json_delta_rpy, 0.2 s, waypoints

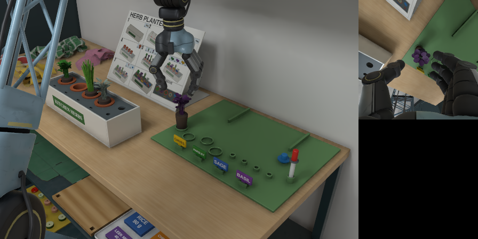R 787 -51 171, 1 -6 -100, 13 -99 6, 68, tips 0 -47 176, 30 45 179, 0 45 178, -30 45 178. Base. Camera -190 -374 662, 81 27 -51, 31 -95 0

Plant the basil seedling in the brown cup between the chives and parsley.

{"arm": {"position": {"x": 4.0, "y": -8.2, "z": -14.2}, "thumb": {"thumb_x": 0.0, "thumb_y": -0.5, "thumb_z": 0.0}, "index": {"index_x": 0.0, "index_y": 0.0, "index_z": 0.1}, "middle": {"middle_x": 0.0, "middle_y": 0.4, "middle_z": 0.0}, "ring": {"ring_x": 0.0, "ring_y": 0.0, "ring_z": 0.1}}}
